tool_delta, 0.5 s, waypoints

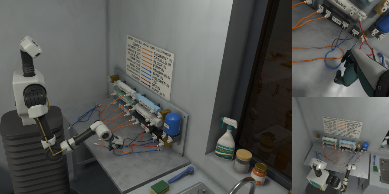R -152 1091 1425, -8 99 12, 84 0 54, 17, tips 17 24 106, 17 70 108, 6 43 74, -10 41 66, -21 40 59. Base. Camera 1970, 2 44 90, 100 -5 0

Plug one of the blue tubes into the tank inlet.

R516498556499501507499t500500501i500500500m500500499r500500500l500500500 B500500500
